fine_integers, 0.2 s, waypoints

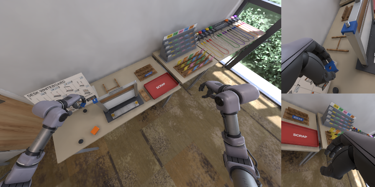R 500 -399 347, 0 0 -100, 100 0 0, 33, tips 15 23 124, 23 70 125, 5 71 125, -11 40 66, -27 37 59. L 457 415 255, 0 0 -100, -98 22 0, 24, tips 14 -26 124, 22 -65 125, 5 -65 125, -12 -42 56, -28 -39 51. Base. Head 0 63. Camera 223 0 885, 45 0 -89, 0 -100 0
50025,-39926,34662,22202,22226,15,3287,1485,2286,12415,2258,7038,12518,500,7110,12473,-1131,4009,6597,-2700,3736,5909,45729,41465,25509,-19587,24500,5,2373,1442,-2600,12426,2206,-6495,12541,500,-6451,12524,-1170,-4208,5590,-2756,-3928,5114,0,0,0,-3,10997

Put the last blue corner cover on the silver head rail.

50060,-39975,34701,22199,22224,19,3295,1482,2219,12404,2274,7081,12520,500,7115,12470,-1148,4007,6607,-2745,3811,5879,48128,40765,29409,-21248,23075,10,878,1775,-5496,11397,2105,-5082,12088,500,-5127,11970,-1151,-4171,5661,-2723,-3897,5190,3,-4,0,-9,10999
